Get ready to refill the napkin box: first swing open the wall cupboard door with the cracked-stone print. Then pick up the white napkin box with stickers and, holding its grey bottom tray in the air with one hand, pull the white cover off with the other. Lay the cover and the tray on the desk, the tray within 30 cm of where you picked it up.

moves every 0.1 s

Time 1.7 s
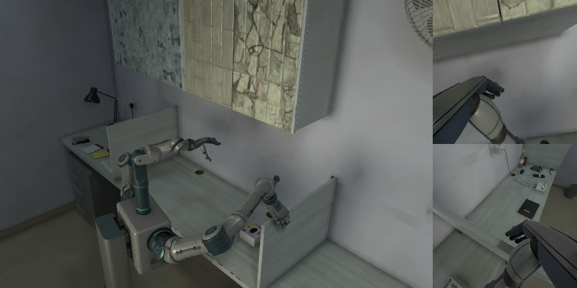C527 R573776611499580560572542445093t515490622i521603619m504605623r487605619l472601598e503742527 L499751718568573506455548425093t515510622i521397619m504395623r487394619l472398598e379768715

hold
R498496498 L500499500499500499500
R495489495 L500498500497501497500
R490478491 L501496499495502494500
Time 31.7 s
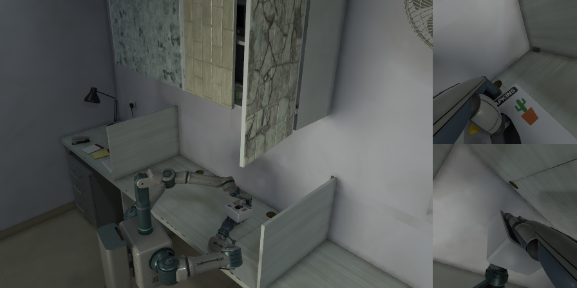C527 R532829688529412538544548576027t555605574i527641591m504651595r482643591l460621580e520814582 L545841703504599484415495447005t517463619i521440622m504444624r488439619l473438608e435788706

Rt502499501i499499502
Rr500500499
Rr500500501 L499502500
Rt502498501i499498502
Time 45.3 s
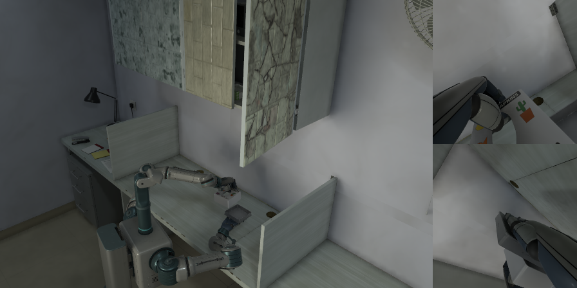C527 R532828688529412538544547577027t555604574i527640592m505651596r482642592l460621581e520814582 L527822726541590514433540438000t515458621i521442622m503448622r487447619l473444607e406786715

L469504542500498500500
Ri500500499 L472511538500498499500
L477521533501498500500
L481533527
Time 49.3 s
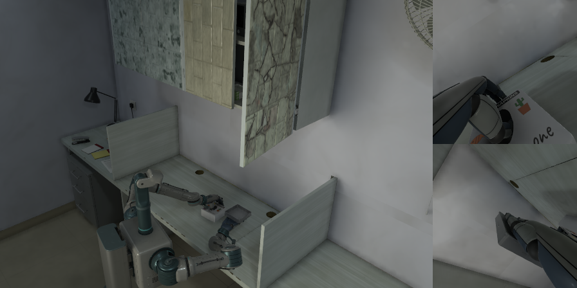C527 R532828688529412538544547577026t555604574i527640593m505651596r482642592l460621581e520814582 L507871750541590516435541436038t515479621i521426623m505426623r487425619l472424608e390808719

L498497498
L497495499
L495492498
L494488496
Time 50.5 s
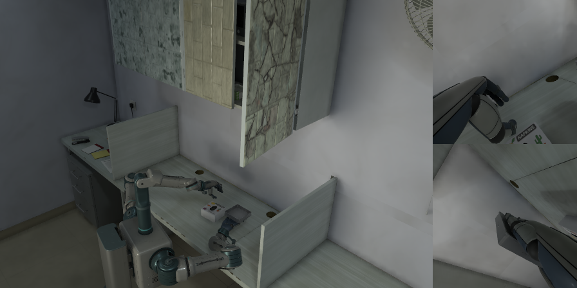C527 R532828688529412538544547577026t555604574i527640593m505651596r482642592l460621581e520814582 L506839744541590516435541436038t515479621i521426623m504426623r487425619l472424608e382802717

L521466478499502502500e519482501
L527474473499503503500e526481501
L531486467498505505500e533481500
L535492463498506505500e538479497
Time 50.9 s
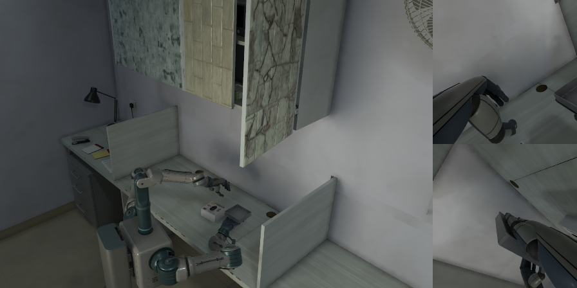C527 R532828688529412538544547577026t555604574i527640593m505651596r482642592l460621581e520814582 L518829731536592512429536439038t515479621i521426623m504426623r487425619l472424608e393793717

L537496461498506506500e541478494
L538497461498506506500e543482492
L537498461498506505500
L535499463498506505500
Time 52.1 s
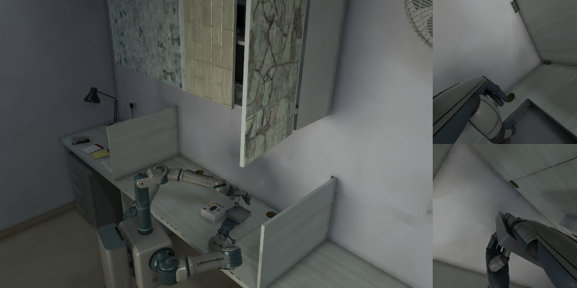C527 R532828688529412538544547577026t555604574i527640593m505651596r482642592l460621581e520814582 L543832704524597503417522449038t515479621i521426623m504426623r487425619l472424608e425783709

L500500500t500496500i500504500m500505500r500505500l501505500
L500502500500500501500
L500505500499500502500r500505500l500505500
L501509499499500503500t500497500i500504500m499505500r500505500l500505500
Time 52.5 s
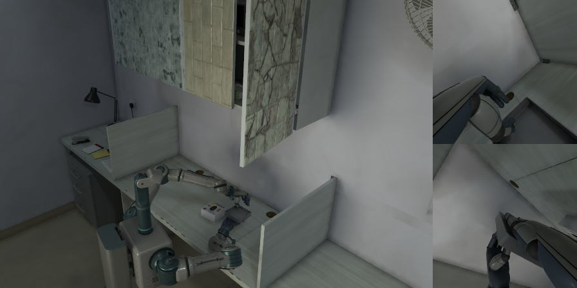C527 R532828688529412538544547577026t555604574i527640593m505651596r482642592l460621581e520814582 L543833704522597502417520448030t515476621i521430623m504431623r487431619l473430608e425783709

L501511499500501503500t500497500r500505500l500506500
L501511499500501503500i500504500m500505500r500505500
L501510499500500503500t500497500i500504500m500505500r500505500l500505500
L501508499500500503500t500497500i500504500m500505500r500505500l500504500
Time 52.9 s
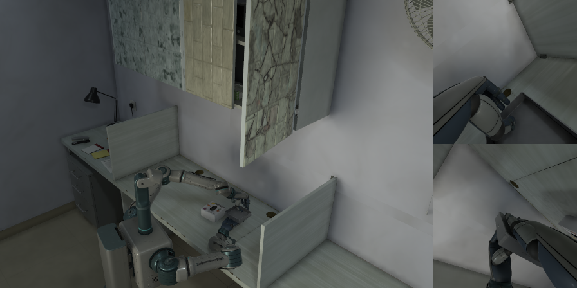C527 R532828688529412538544547577027t555604574i527640593m505651596r482642592l460621581e520814582 L543838704518598502416516449021t515473621i521435623m504437623r487437620l473436608e428784708

L501505500500500502500t500496501i500504500m500505500r500505500l500504500
Rt499500500i500499501r500501499 L500503500i500504499m500505500r500505500l500504500
Lt500496500i500504499m500505500r500505500l500504500
Ri500499500r500501499 L500501500t500495500m500505500r500505500l500505500
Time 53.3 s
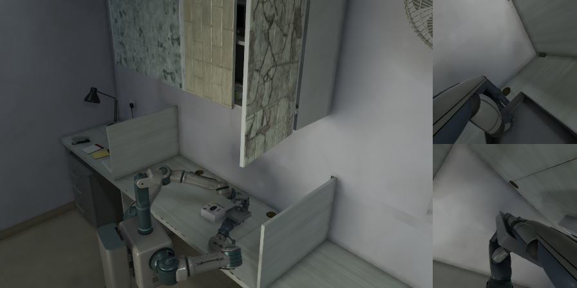C527 R532829688529412538544547577027t555604574i527640592m505651596r482643591l460621581e520814582 L543839704517599502415515449011t515468622i521439622m504443623r487443620l473441608e429784708

Ri499500500r500499501 Lt500495500i500501500m500505500r500505500l500505499
Rr500498502 Lt499496500m500505500r500505500l500505499
Ri499499501r500499501 Lt499496500m500500499
Rt501500501i500499501r500499501 Lt500496500i500496501m500499500l499500500
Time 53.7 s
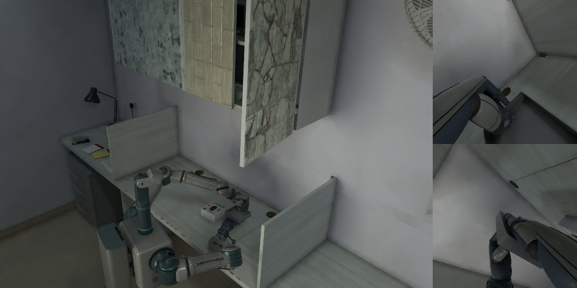C527 R532828688529412538544547577027t555604574i526640592m504651596r482642592l460621581e520814582 L543839704517599502415515449004t515462622i521440622m504446623r487449620l473446607e429784708

Lt500496501
Rt500500501i500499501 Lt500496500
Rt500500501i500499502r501499501 Lt500497500i500501500m500501500r500498500
Rt501499500 Lt501488495i500508498m501506498r500499500
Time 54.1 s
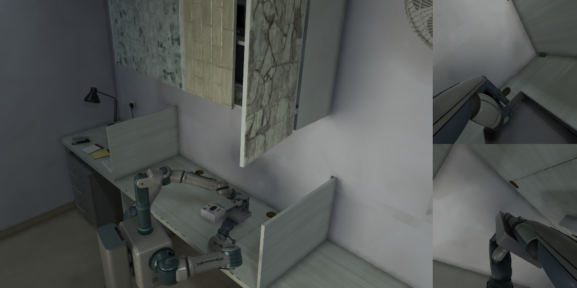C527 R532828688529412538544547577027t555604575i527640592m504651596r482642592l460621581e520814582 L543839704517599502415515449002t515458622i521437623m504445623r487448620l472445607e429784708

Rt502499500r501499501 Lt503479489i500514496m501509496
Rt501500500i500500499r500499502 Lt504474485i499516495m501510495
Ri500500499r500498502 Lt503476486m500510495
Rt499501500i500499500r500499502 L500499500
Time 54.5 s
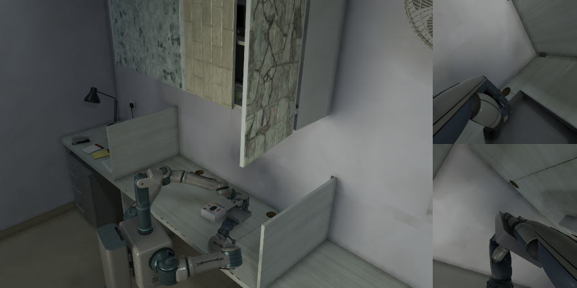C527 R532828688529412538544547577027t557603575i527640592m504651596r483641593l460621581e520814582 L543839704517599502415515449000t516454620i520441622m503446623r487448620l472445607e429784708

Rt500500499i500500501r500499501 L500495500t503478487
R500500497t501500500i500501500 L501491500m502510495l500501500
R501500491t499500500r500500499 L503487498499501500500t503478487
R502501482r500501498 L507486496
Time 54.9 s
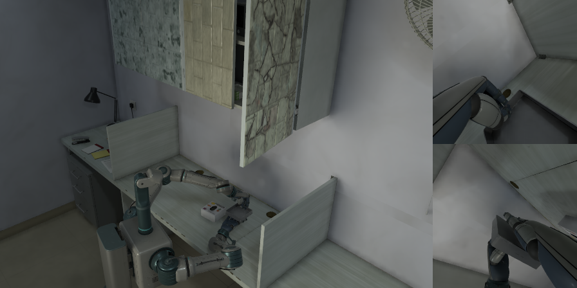C527 R532828686529412538544547577028t558603574i527641592m504651596r483641594l460621581e520814580 L544835703517599501415515450000t516454620i520441622m505446623r487448620l472446607e429783707

R504501470t499501500r500501499 L512488495500502501500
R505501459t498501500 L517492493500504501500
R506502451t498501500 L521498491500505501500
R506502448t499500500 L521506490500504501500
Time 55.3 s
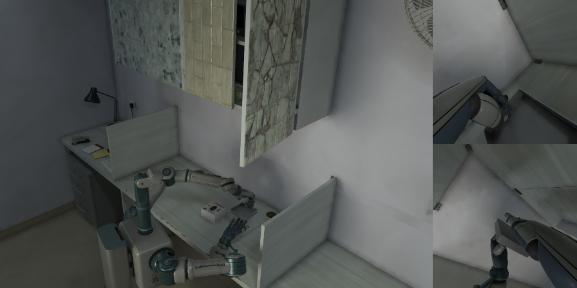C527 R534829668529412538544547577027t556604574i527641592m504651596r483642593l460621581e523811566 L552832700515599500412514454000t517454620i520441622m505446623r487448620l472446607e435783703

R505501447r500501499 L520516491500503500500
R505500446r499500500 L518525493500502500500t501479488m500511495
R503498447r500499500e494498448 L515534494
R501495447r500499500 L514539494
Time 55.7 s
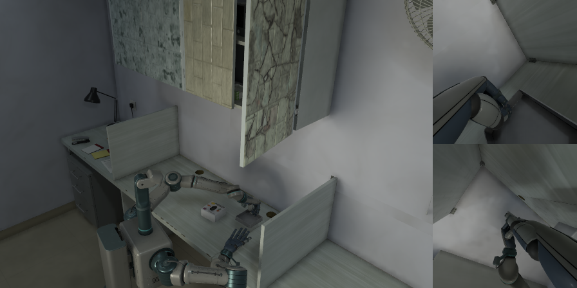C527 R535829645529412538543547577027t555604574i527641592m504651596r482641593l460621581e523808545 L559845697514599500411513456000t517454620i520441622m504446623r487448620l472446607e443789700

R500492446 L512542495
R499489447500500499500 L509541496
R497489452r500500501 L506543497
R497490459 L504540499
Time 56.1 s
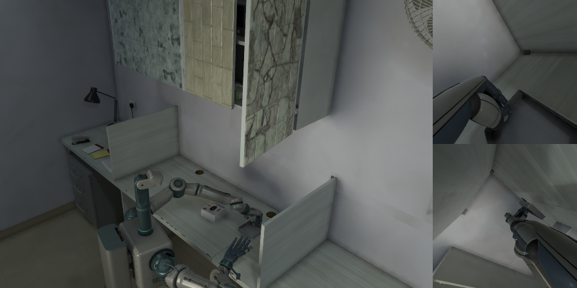C527 R534824623529412538543548576027t555604574i527641592m504651596r482641593l460621581e513807519 L563863695515599500411513457000t517454620i520441622m504446623r487448620l472446607e449798698

R498493469r500501500 L502535499
R499496480 L500528500
R499498491 L500520500t500479489m501511494
Re499499497 L500513501
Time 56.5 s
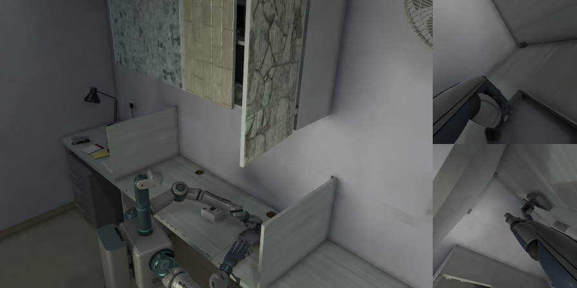C527 R533822616528412538544547577027t555604574i527641592m504651596r482642592l460621581e502811506 L563874695515599500411513457000t516454620i520441622m505446623r487448620l472446607e451804697

Rr500500499 L500507501e500504501
L500504500e498505502
L500502500499500500500e499503501
hold
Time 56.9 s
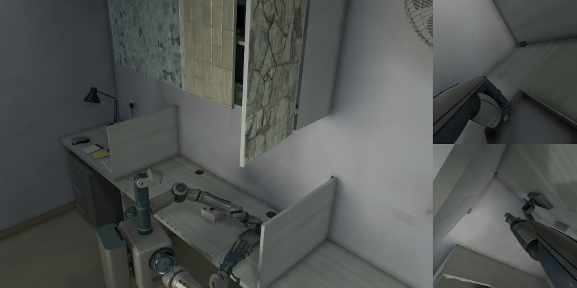C527 R533822616528412538544547577027t555604574i527641592m504651596r482642592l460621581e503810506 L563875695515599499411513457000t516454621i520441622m505446623r487448620l472446607e451805697

L500502500
hold
L500500500
hold
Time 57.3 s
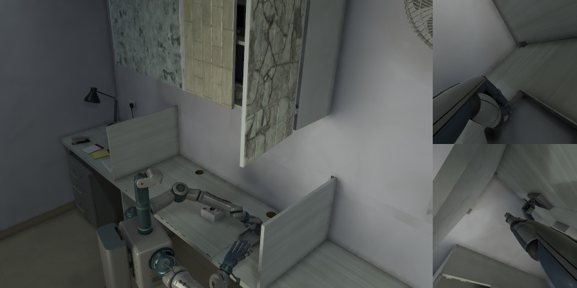C527 R533822616528412538544547577027t555604574i527641592m504651596r482642592l460621581e503810506 L563875695515599499411513457000t516454621i520441622m505446623r487448620l472446607e451805697

hold
hold
Lt499484491i500510497m500509495
Lt500495497i500503499m500503498
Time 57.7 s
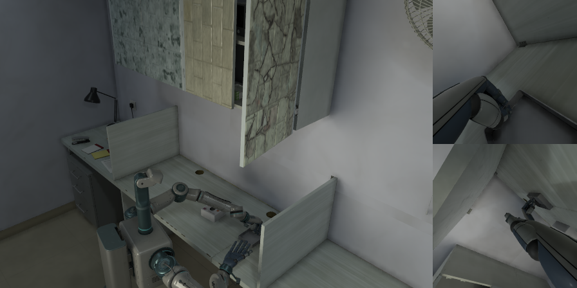C527 R533822616528412538544547577027t555604574i527641592m504651596r482642592l460621581e503810506 L563875695515599499411513457000t516454621i520441622m506446623r487448620l472446607e451805697

Lt500501500i500499500m500499500r500499500l500499500
Lt500503500i500497500m500497500r500496500l500497501
Lt500505500i500495500m500495500r500494500l500494501
Lt499515501i500487501m500489500r500486501l500489501
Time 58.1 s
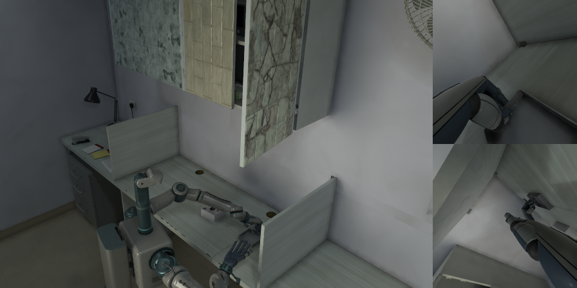C527 R533822616528412538544547577027t555604574i527641592m504651596r482642592l460621581e503810506 L563875695515599499411513457004t517459621i520437622m506442623r487443620l472442608e451805697

Lt499514501i501490501m499490500r500489500
Lt498512502i501496501m499494500l500493500
Lt498509501i501504500m499498500l500495500
Lt498508501m499500500l500496500
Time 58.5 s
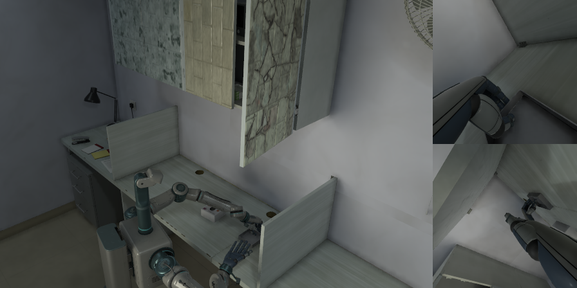C527 R533822616528412538544547577027t555604574i527641592m504651596r482642592l460621581e503810506 L563875695515599499411513457021t516469621i521432623m505434623r487433620l472433608e451805697

Lt498508501l500496500
hold
hold
Lt499505502
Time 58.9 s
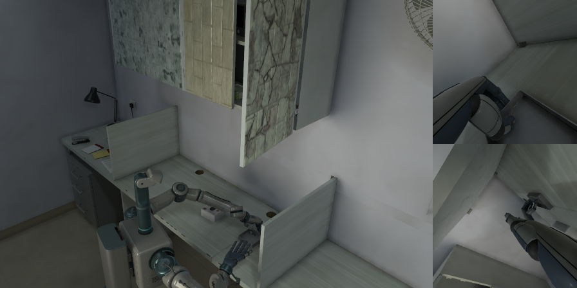C527 R533822616528412538544547577027t555604574i527641592m504651596r482642592l460621581e503810506 L563874695515599499411513457023t515472621i521434623m504434623r487433620l472430608e451805697

hold
L500500500t499504502
L499497500
L498490500500500499500t499502501
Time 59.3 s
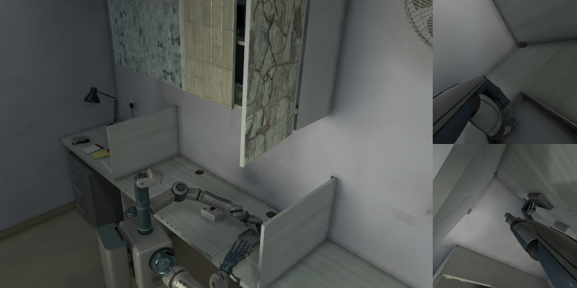C527 R534823616528412538544547577027t555604574i527641592m504651596r482642592l460621581e503810506 L563873695515599499411513457027t514475623i521434623m504434623r487433620l472430608e451805697

L496482499500499498500t500499500
L491473497500498496500t501496499
L485468495501498493500t501496499
L478464493501497489500
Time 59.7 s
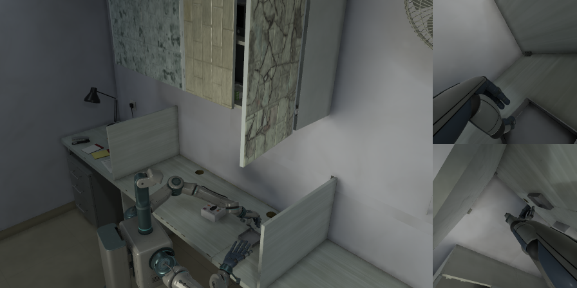C527 R534822616528412538544547577027t555604574i527641592m504651596r482642592l460621581e503810506 L558861693523597501414521454023t515472622i521434623m504434623r487433620l472430608e445798701

L474462492500496488500e468482519
L474463491499495488500e468487517
L476467491500496488500
L482475493500497491500
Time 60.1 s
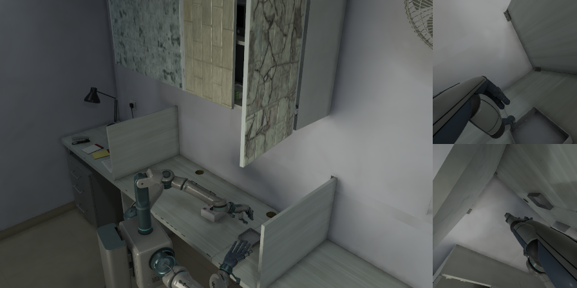C527 R533822616528412538544547577027t555604574i527641592m504651596r482642592l460621581e503810506 L548846690541591502422536449023t515472622i521434623m504434623r487433620l472430608e432791709

L488484496500498495500
L495492498500499498500
L499498500
hold
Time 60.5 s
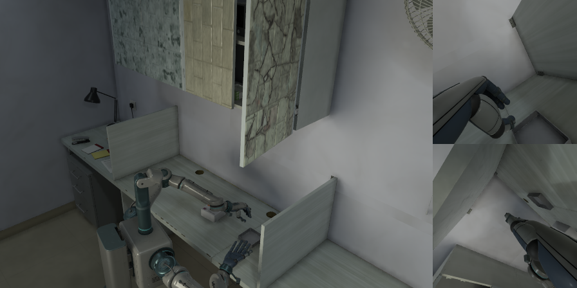C527 R533822616528412538544547577027t555604574i527641592m504651596r482642592l460621581e503810506 L546843689544590503424539448023t515472622i521434623m504434623r487433620l472430608e428789710

L500501500500500500500
hold
hold
hold
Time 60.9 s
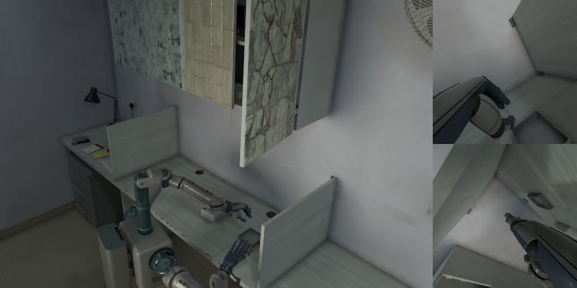C527 R533822616528412538544547577027t555604574i527641592m504651596r482642592l460621581e503810506 L546843689544590503424539448023t515472622i521434623m504434623r487433620l472430608e428790710

hold
hold
hold
hold
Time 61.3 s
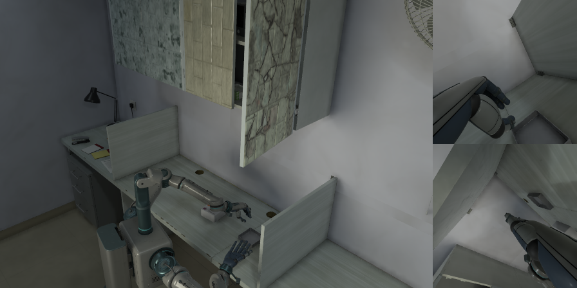C527 R533822616528412538544547577027t555604574i527641592m504651596r482642592l460621581e503810506 L546843689544590503424539448023t515472622i521434623m504434623r487433620l472430608e428790710

hold
hold
hold
hold
